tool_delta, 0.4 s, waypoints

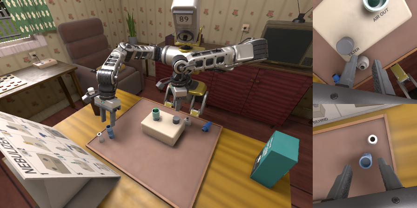R -235 466 476, -14 97 -22, -84 0 54, 48. L 83 439 542, -1 100 0, -11 0 99, 28. Base. Camera 584, -2 62 79, 100 3 0

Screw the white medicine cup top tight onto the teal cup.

R500500500 L436506548500500489537 B500500500
